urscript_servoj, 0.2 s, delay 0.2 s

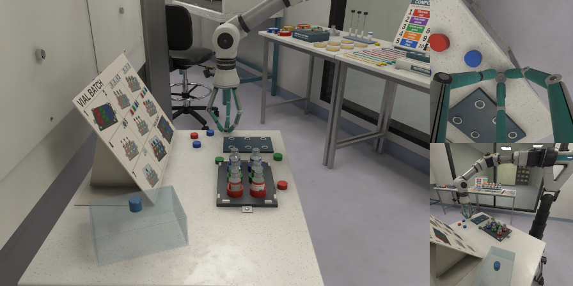R joints 79 92 -114 71 -77 57 -26, 327 -690 18, 0 0 -100, -100 -2 0, 15, tips 0 -14 199, 11 7 200, -12 6 200. Torso joints 487. Base. Camera 709 395 536, -27 -85 -45, -95 31 -1
servoj([1.3833, 1.6007, -1.9916, 1.2387, -1.3502, 0.9939, -0.4480])
rq_move(234)
set_thumb([0.000, -0.014, 0.199])
set_index([0.011, 0.007, 0.200])
set_middle([-0.012, 0.006, 0.200])
set_torso([0.487])
set_base([0.000, 0.000, 0.0000])

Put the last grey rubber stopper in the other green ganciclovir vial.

servoj([1.4364, 1.6883, -1.8326, 1.5861, -1.5701, 1.1697, -0.1240])
rq_move(255)
set_thumb([0.000, -0.011, 0.198])
set_index([0.006, 0.003, 0.198])
set_middle([-0.006, 0.003, 0.197])
set_torso([0.486])
set_base([0.000, 0.000, 0.0001])
